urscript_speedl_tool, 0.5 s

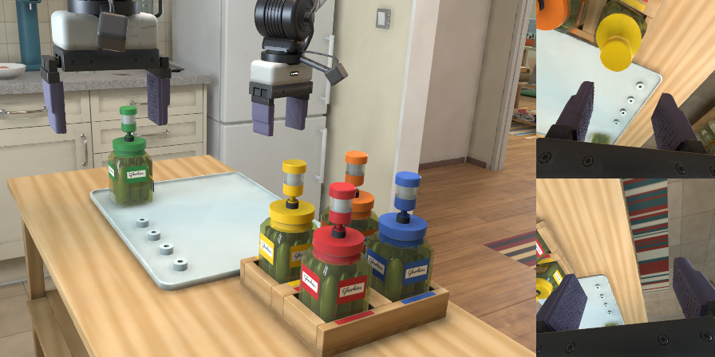R -162 139 607, 0 100 0, -87 0 -49, 94. L 28 222 947, 0 100 0, -72 0 -70, 64. Base. Camera 1330, 1 32 95, 100 -4 0

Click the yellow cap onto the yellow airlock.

speedl(in_tool([0.000, 0.000, 0.000, 0.00, 0.00, 0.00]), a=5) # right
rq_move(0) # right
speedl(in_tool([-0.120, 0.078, -0.076, 0.00, 0.01, 0.00]), a=5) # left
rq_move(0) # left
set_base([0.000, 0.000, 0.000])
